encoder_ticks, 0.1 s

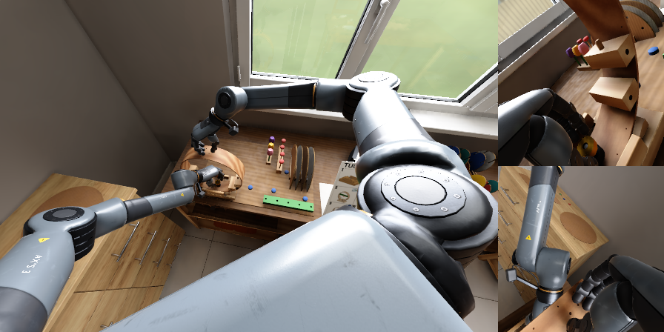R joints 66 60 -79 89 -66 42 132, 546 -57 331, 1 2 -100, 27 96 3, 20, tips 17 28 123, 25 65 125, 6 65 125, -14 66 121. L joints 59 23 -108 63 38 3 40, 554 -57 76, 4 -15 -99, -44 89 -15, 29, tips 17 -22 124, 25 -68 125, 6 -68 124, -13 -41 60. Torso joints 814. Base. Head -25 56. Camera 112 -30 817, 51 -24 -83, -42 -91 0
2804,2726,1152,3055,1301,2530,3553,20,17,28,123,25,65,125,6,65,125,-14,66,121,2715,2310,823,2770,2476,2078,2501,29,17,-22,124,25,-68,125,6,-68,124,-13,-41,60,814,0,0,2048,1764,2683

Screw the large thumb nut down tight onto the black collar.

2803,2719,1144,3048,1292,2530,3554,22,17,28,123,25,69,126,6,65,125,-14,66,122,2673,2316,895,2789,2447,1999,2497,28,17,-24,124,25,-69,125,6,-69,124,-13,-40,65,814,0,0,2048,1765,2683
